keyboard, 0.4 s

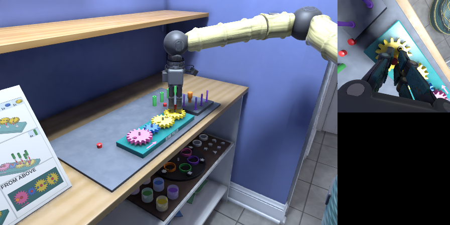R 27 405 875, 0 100 0, -3 0 -100, 12. Base. Camera 491, 0 45 89, 100 0 0

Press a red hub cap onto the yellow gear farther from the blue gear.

> a1 f8 x12
